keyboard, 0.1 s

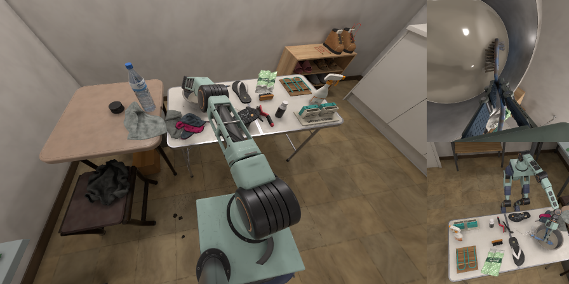R -43 653 882, 33 66 67, -37 -57 74, 9. Base. Camera 729, 0 83 55, 100 0 0

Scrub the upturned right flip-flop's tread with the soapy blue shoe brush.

> x9
